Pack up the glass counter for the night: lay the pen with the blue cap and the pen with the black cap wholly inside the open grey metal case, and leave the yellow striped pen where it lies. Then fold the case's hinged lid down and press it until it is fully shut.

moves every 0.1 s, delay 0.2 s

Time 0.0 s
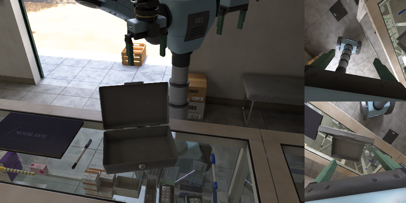C535 R495588432499600500582501557110e443547484 L575583492499600500418499443110e626543544

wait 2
R497500499500501500500
R493500497499502499500
R489500496499504499500e495502504
R484500494499506499500e494501506
R480500493499507498500e491503507
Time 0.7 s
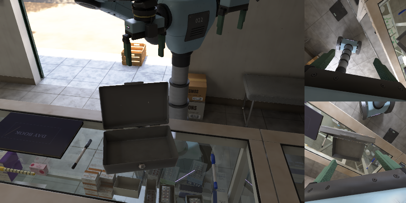C535 R493588431500600499583500555110e442547485 L575583492499600500418499443110e626543544

R476502492498508498500e489505508
R473503491498510498500e488507508
R469505491499511497500e487509509
R466507491499511497500e487510509
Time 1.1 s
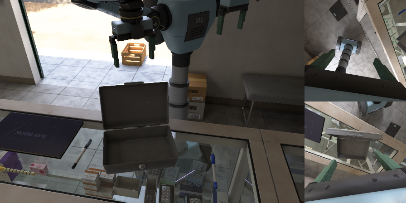C535 R482589427503600497590499543110e437550488 L575583492499600500418499443110e626543544

R465510492499512497500e486513509
R464512492499513497500e486514509
R463516493500513496500e487516507
R464520493500512496500
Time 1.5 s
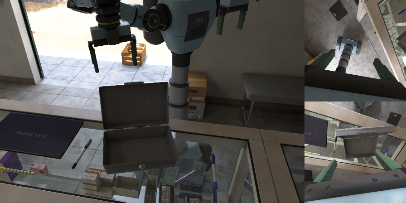C535 R466593423508600494596494526110e431555492 L575583492499600500418499443110e626543544

R466523494500512497500
R468526495501512497500e490520504
R471528495502511497500e492524500
R475531495503510497500e494523499
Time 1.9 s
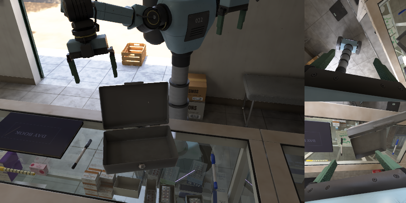C535 R451603420513599493599488507110e426564495 L575583492499600500418499443110e626543544

R479532495503509497500e496522497
R483532494502508498500e497522498
R486532494502507499500e499520496
R490530494503507500500e501519494
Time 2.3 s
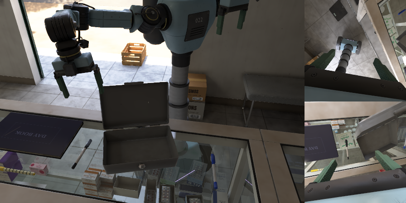C535 R441617418517598494598483493110e424574494 L575583492499600500418499443110e626543544

R493528493503506500500e503517492
R495526492502504501500e503515491
R497523493502503502500e504512492
R498519492502503502500e505508491
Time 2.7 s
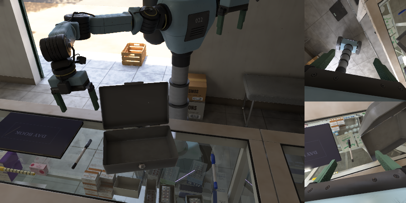C535 R438628415517599497597483485110e424580492 L575583491499600500418499443110e626543544

R498517492502503502500e506507490
R499514492501502502500e505505491
R499511493500502503500e505504492
R499508493500502503500
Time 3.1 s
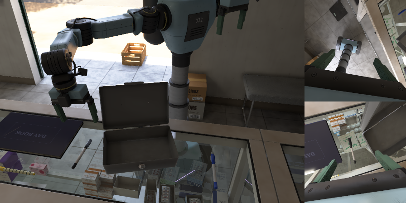C535 R437637411513599499597487480110e428585487 L575583491499600500418499443110e626543544

R499506494500501503500
R499504494500501503500
R499503494
R499502496500500502500
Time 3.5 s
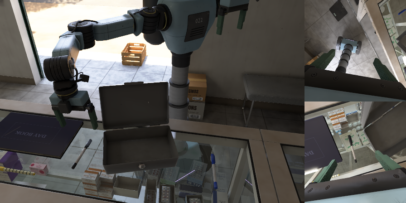C535 R437640409509600498597490478110e429586485 L575583492499600500418499443110e626543545

R499501497
R500500498500500501500
hold
hold
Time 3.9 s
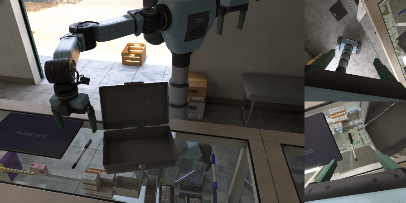C535 R436640407507600498597493478110e431586483 L575583492499600500418499443110e626543545

R500501500500504500500
R500502500500509500495
R500503500501513500500
R500504500502515500493
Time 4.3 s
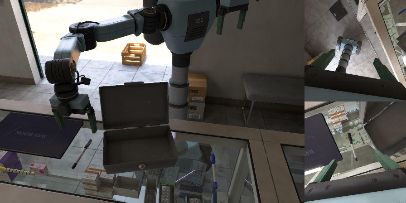C535 R436641407507600498596493473110e431586482 L575583492499600500418499443110e626543544

R500505500502517500500
R500506500501518500496
R500505500501518500500
R500505500501518500496
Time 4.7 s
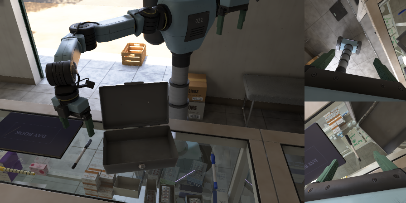C535 R436643407506600499587494451097e431587482 L575583491499600500418499443110e626543544

R500505500501518500500
R500505500501518500496
R500505500501518500500
R500505500502518501497
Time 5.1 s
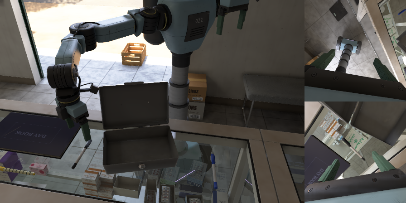C535 R436645407506600498570495429089e431587482 L575583491499600500418499443110e626543544

R500505500502518501500
R500505500501518500496
R500505500501518500500
R500505500501518500496
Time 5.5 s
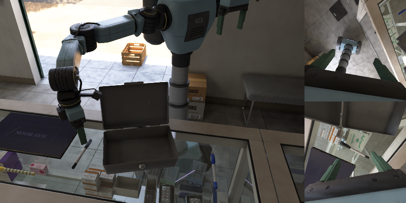C535 R437647407505600499548497412082e431587482 L575583491499600500418499443110e626543544

R500505500501518500500
R500505500501518500496
R500505500501518500500
R500505500501518500497
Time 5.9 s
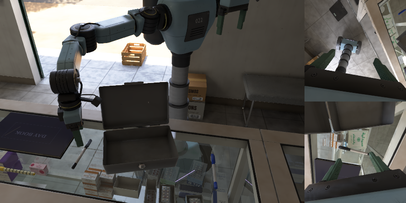C535 R436650407504600499518498402074e432588482 L575583491499600500418499443110e626543545

R500505500501518501500
R500504500501518501496
R501504500500518500500
R500505500500518500496
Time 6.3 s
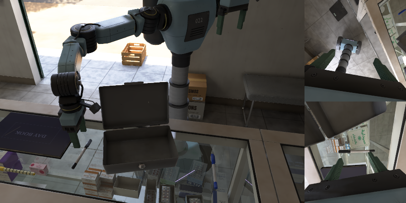C535 R436651407503600499494500400067e432588481 L575583492499600500418499443110e626543545

R500505500501518500500
R500505500501518500496
R500505500501518500500
R500505500501518500497
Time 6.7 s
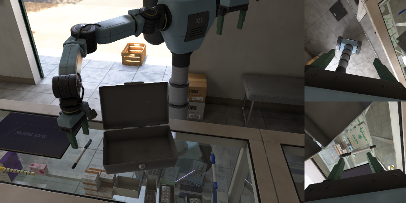C535 R436654407503600499463500407059e432588481 L575583492499600500418499443110e626543544

R500505500501518500500
R500505500501518501496
R500505500500518501500
R500505500500518500496
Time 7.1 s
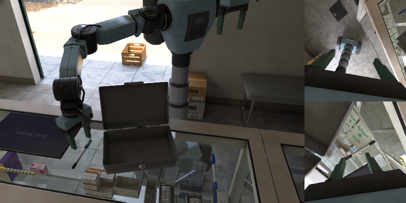C535 R436656407503600500442501419052e432589481 L575583492499600500418499443110e626543544

R500505500501518500500
R500505500501518500496
R500505500500518501500
R499505500500518501497
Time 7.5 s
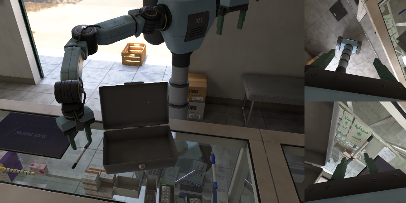C535 R437658407502600500420501440044e433590480 L575583492499600500418499443110e626543544

R500504500501518500500
R500504500501518500497
R500505500500518500500
R500505500500518500500
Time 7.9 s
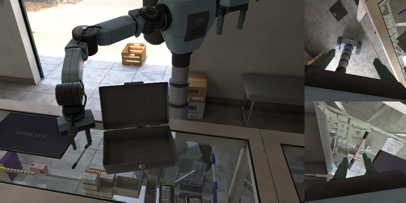C535 R436660407501600500406501465038e433590480 L575583492499600500418499443110e626543544

R500505500500518501500
R501505500501518501500
R501505500501517500500
R500505500500517500500
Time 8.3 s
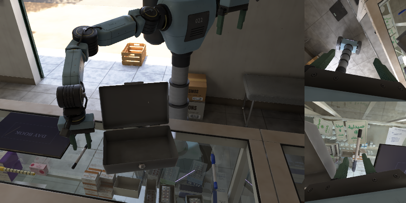C535 R437663407500600500400500492038e434591480 L575583492499600500418499443110e626543544

R500504500500516500500
R500503500500514500500
R500503500500510501500
R500503500500507501500
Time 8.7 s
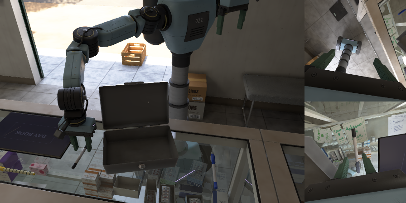C535 R437664407500600500401500514038e434591479 L575583492499600500418499443110e626543544

R500501500500504500500
hold
hold
R500501500
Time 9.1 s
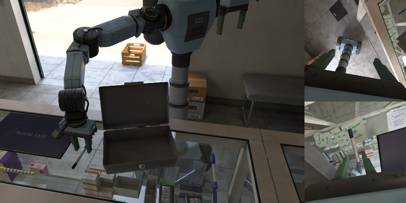C535 R437665407500600500403500523038e434591479 L575583492499600500418499443110e626543544

R500504500
R500506500
R500505500
R500505500
R500505500
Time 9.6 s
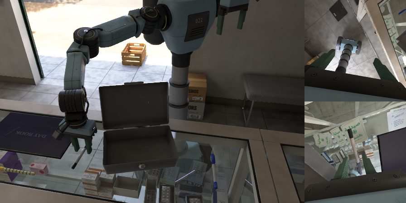C535 R437667407500600500403500523038e434592479 L575583492499600500418499443110e626543544

R500505500
R500505500
R500506500
R500500500
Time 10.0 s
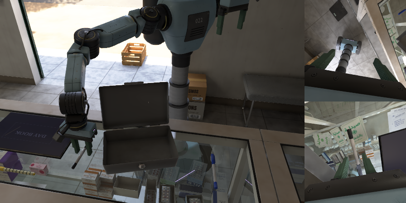C535 R437669407500600500403500523038e435593479 L575583492499600500418499443110e626543544

hold
hold
hold
hold
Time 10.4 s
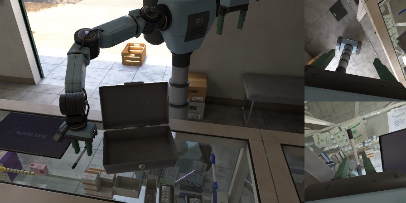C535 R436669407500600500403500523038e435593479 L575583491499600500418499443110e626543545

hold
R500500500500500500468
R500499500
hold
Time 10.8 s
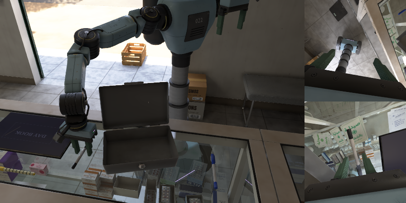C535 R436669407500600500403500523038e435593479 L575583492499600500418499443110e626543544

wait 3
R500500500500500500497
R500500500500500500497
R500500500500500500497
R500500500500500500497
R500500500500500500497
R500500500500500500497
R500500500500500500497
R500500500500500500497e501496498 Le500500500
R500500500500500500497e501496498
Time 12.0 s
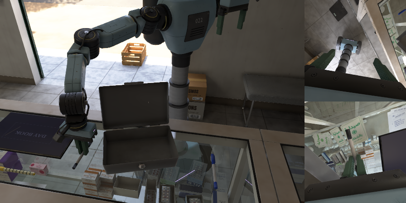C535 R436669407500600500403500523009e435592479 L575583492499600500418499443110e626543544

Re500497498
R500500500
Re501496498 Le500500500
hold
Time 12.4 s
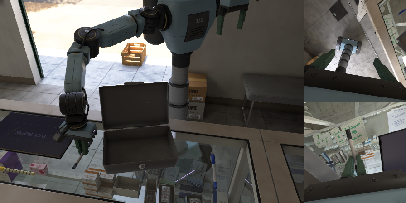C535 R436669407500600500403500523009e435591478 L575583492499600500418499443110e626543544

hold
R500500500500500500497e502495498 Le500501500
R500500500500500500497
hold
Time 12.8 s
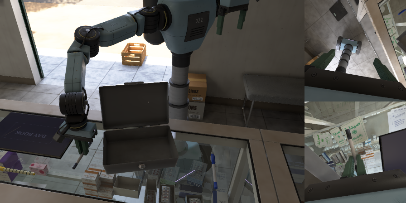C535 R437669407500600500403500523009e435590478 L575583492499600500418499443110e626543544

hold
hold
R499500500500500500497
R500500500500500500497
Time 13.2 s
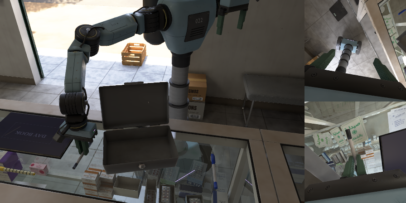C535 R437669407500600500403500523009e436589478 L575583492499600500418499443110e626543544

R500500500500500500497
R500500500500500500497
R500500500500500500497
R500495500500501500497
R501485500500503500497
R503476498500507500497
R507469496500513500497
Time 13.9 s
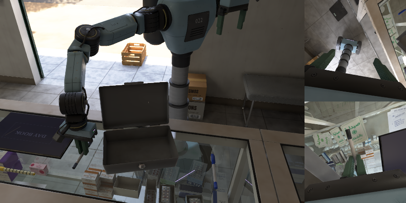C535 R437668407500600500403500524009e435589478 L575583491499600500418499443110e626543544

R512468495501516500500
R518471493501517500500
R525477491500517500500
R529482490500518500500
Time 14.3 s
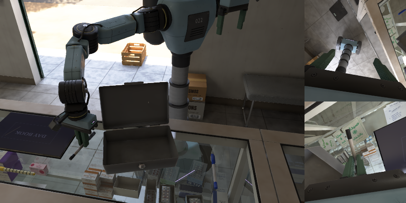C535 R441654405500600500410500543009e435586478 L575583492499600500418499443110e626543544

R533488492501518500500
R535493493500517500500
R536497495500517500500
R536501496500518500500
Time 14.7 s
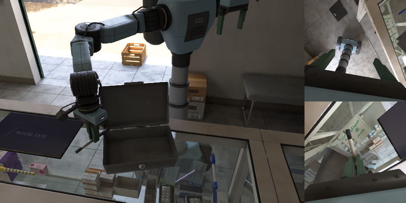C535 R452647402500600500422500563009e439585475 L575583492499600500418499443110e626543544

R535505498500518500500e513496490
R535508500500517500500e512496491
R534511501500517499500
R532515502500518500500
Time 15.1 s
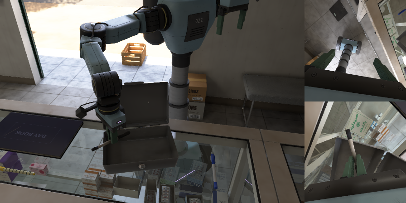C535 R470648400499600500444500583009e445583469 L575583492499600500418499443110e626543544

R530519503500518500500
R527524503500517500500
R520525503500516500500
R513525502500513500500
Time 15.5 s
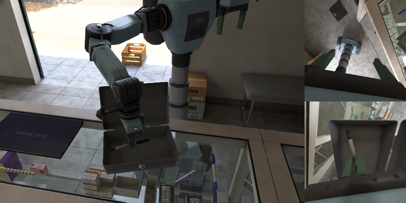C535 R483655401499600500468500595009e451584466 L575583492499600500418499443110e626543544

R507521501500509499500
R503516501500504500497
R501509500500501500515
R500504500
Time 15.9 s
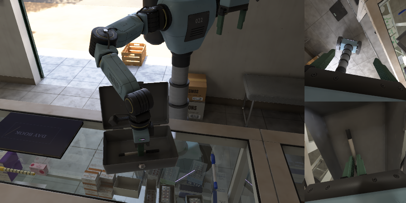C535 R489665402500600500485500599009e454587464 L575583491499600500418499443110e626543544

hold
hold
hold
hold
R501490500500498500500
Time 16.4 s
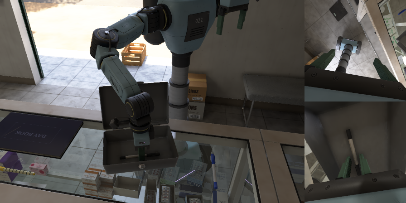C535 R489667402500600500485500599024e454587464 L575583492499600500418499443110e626543544

R503480499499495500500
R508475497498490500500
R513473496498486501500
R519475495498484501500
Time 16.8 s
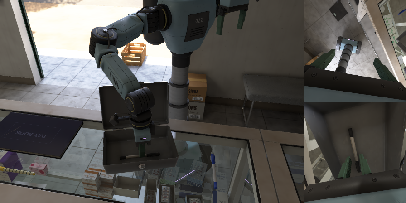C535 R490660402500600499477501597024e453585464 L575583492499600500418499443110e626543544

R524479494498483501500e513489494
R527484493498483501500
R530487492498483501503
R531491492498483501500
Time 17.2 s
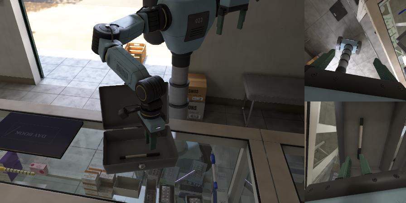C535 R499651400499600496457503590024e457582463 L575583492499600500418499443110e626543544

R531494492497483501504
R532497492497483501500
R532499492497483502500
R532501492498483502500
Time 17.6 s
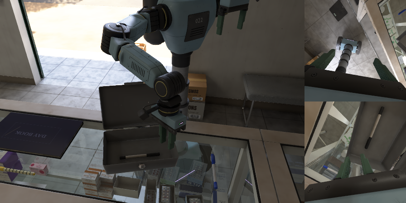C535 R514648396499600492432506573030e469580458 L575583492499600500418499443110e626543544

R532504492498483502505
R532506492497484502500
R532508493497484502500
R531510493498483502500
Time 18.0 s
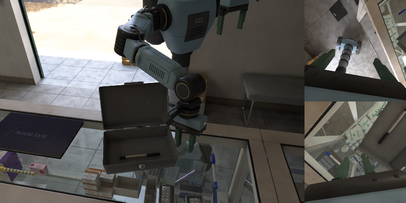C535 R527649393499599489417505556035e478581456 L575583491499600500418499443110e626543544

R530512493498483503503
R528515494497484503500
R526518495497484503500
R522520495498485502500
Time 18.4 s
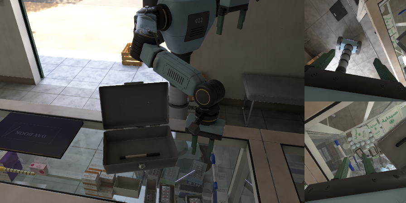C535 R542655390498599484405503530038e495585454 L575583491499600500418499443110e626543544

R517521496498487502500
R510518498498492501500
R505514499499497501500
R501508499
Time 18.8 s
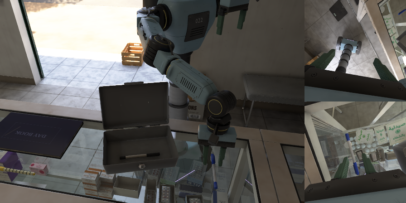C535 R549662388498598481401500512038e504590455 L575583491499600500418499443110e626543544

hold
hold
hold
hold
hold
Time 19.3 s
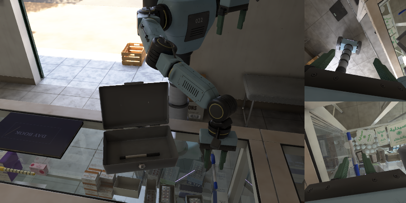C535 R549665388498598481401500511038e506593456 L575583492499600500418499443110e626543544

R501501500
R502503500
R504504500
R504504499
R504505499
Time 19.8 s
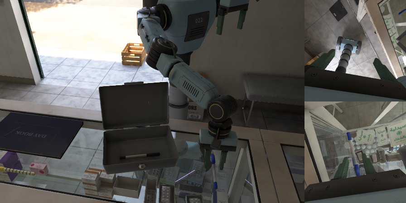C535 R550666388498598481401500511038e507593456 L575583492499600500418499443110e626543544

R502505500
R501505500
R500505500
R500505500
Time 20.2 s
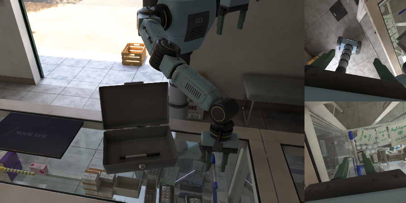C535 R551668388498598481401500511038e510595456 L575583492499600500418499443110e626543544

R500505500
R500500500
hold
hold
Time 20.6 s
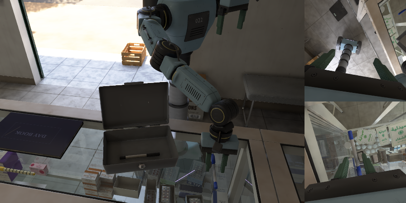C535 R551669388498598481401500511038e510596457 L575583492499600500418499443110e626543544

hold
hold
hold
R500500500500500500469
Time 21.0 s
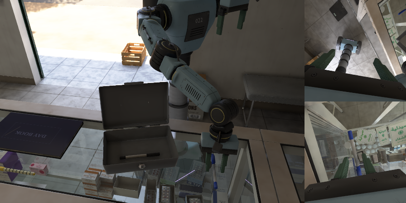C535 R551669388498598481401500511038e510596457 L575583492499600500418499443110e626543544

R500499500
hold
hold
hold
